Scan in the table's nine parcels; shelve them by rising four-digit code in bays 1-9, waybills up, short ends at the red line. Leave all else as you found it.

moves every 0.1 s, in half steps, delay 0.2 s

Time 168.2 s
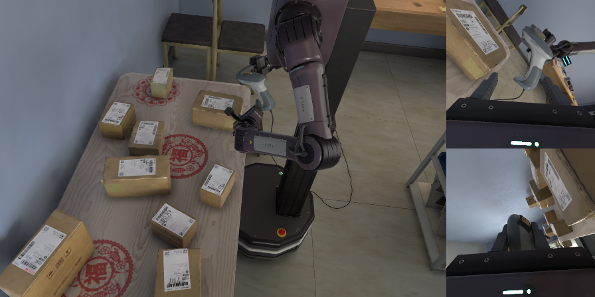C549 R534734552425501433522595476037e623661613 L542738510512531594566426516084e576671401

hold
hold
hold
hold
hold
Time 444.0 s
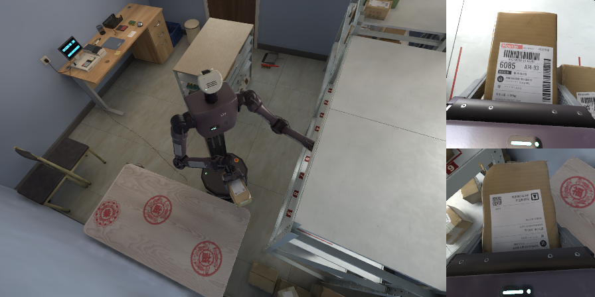C561 R495846362523582447408499460108e400833411 L649840374552581475456500410108e569812460

L402504549
L400508550
L398512549
L398512549
L400512548
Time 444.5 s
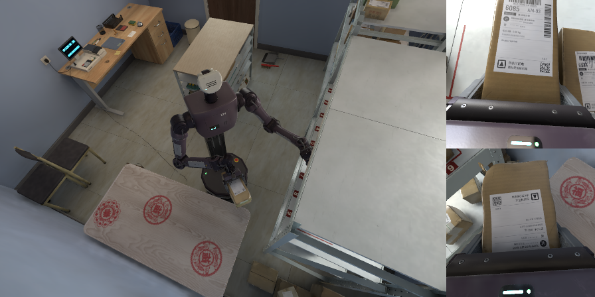C561 R495846363523581447408500461108e400833411 L630841383552581474456500410108e559825470

L400514550
L398514549
L406510546
L441506529
L477502512
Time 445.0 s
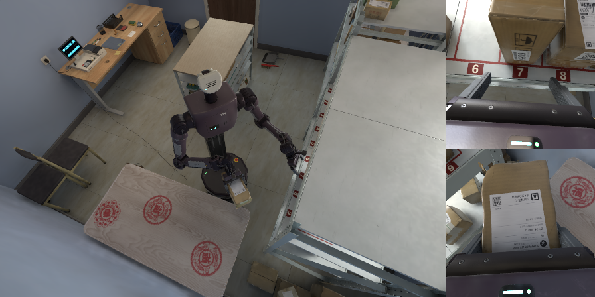C561 R495846362523581447408500460108e400833411 L600845397552581474456500410108e545834488

hold
hold
hold
hold
L498498504
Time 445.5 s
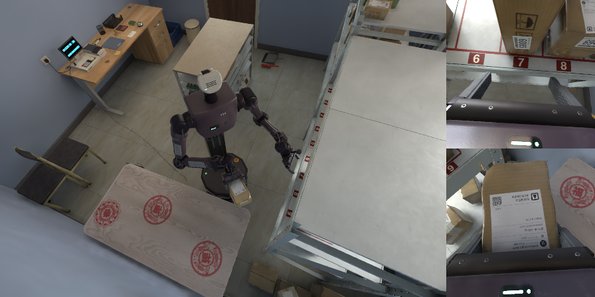C561 R495846362522582447408500461108e401833411 L595846399552581475456500410108e543835493

L499498502
L500498500
hold
hold
hold
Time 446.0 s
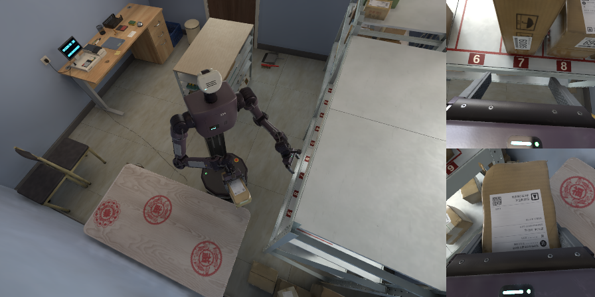C561 R495846362523581447408500460108e400833411 L596846400552581475456500410108e543835493

B500501503
B501505511
B503511523
B505517535
B505522545
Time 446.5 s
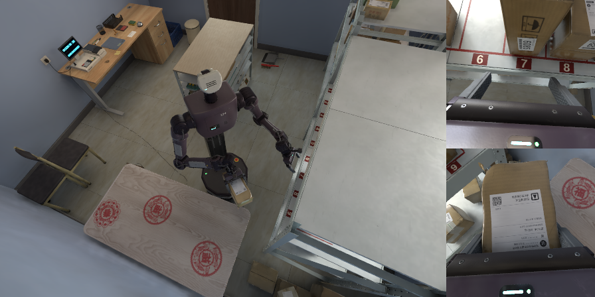C561 R498846363524581447409500458108e402833411 L598846403553581476458501409108e543835494

B506527555
B507530563
B507533569
B507535573
B507536575
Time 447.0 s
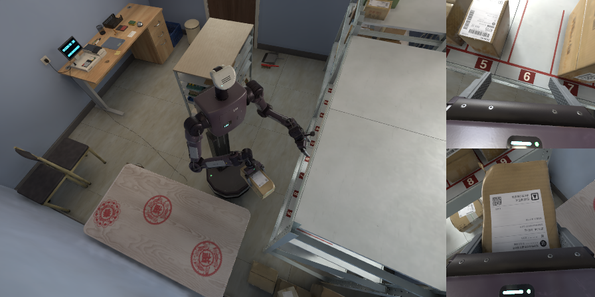C561 R531846375533582452418500443108e429833405 L622846431556581486475500403108e552835513

B507536575
B507535573
B507533569
B506530563
B505527556
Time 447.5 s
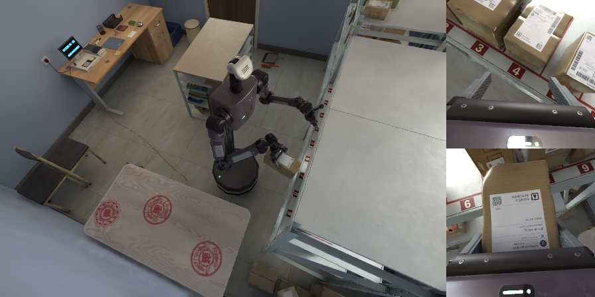C561 R576846406545582463437499422108e470833405 L648846486558582502503500400108e557835543

B505522547
B504517537
B503512526
B502506513
hold
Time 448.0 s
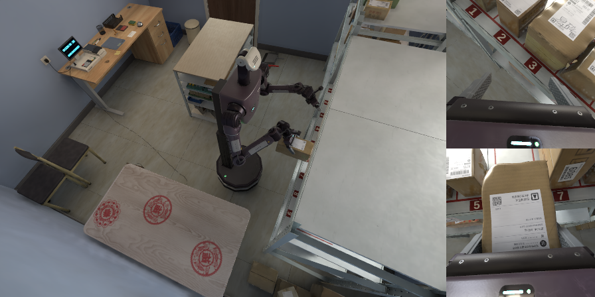C561 R603846437552581473455499411108e497833412 L656846530556582514524500403108e556835566

hold
hold
hold
hold
hold
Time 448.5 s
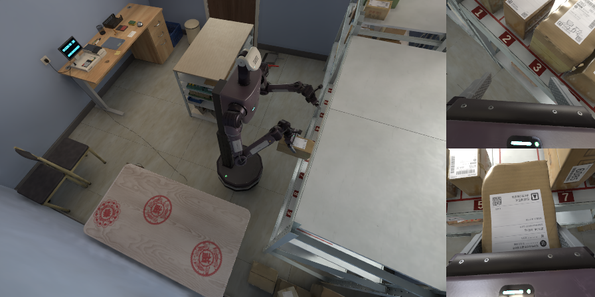C561 R604846437552581474456500410108e501833413 L656846531556581515525500403108e556835568

hold
hold
hold
R533498476
R571500453
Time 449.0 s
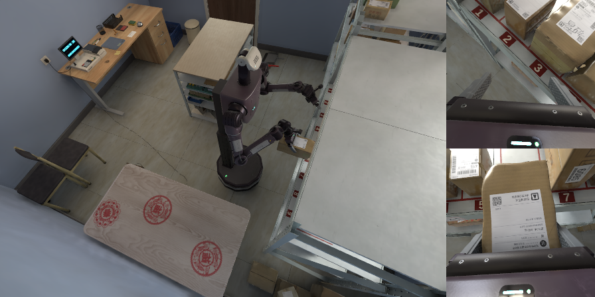C561 R605846438552581474456499410108e501833413 L657846532556582515525500403108e555835568

R587500445
R585500446502502499500
R581500448
R579502451
R579506456
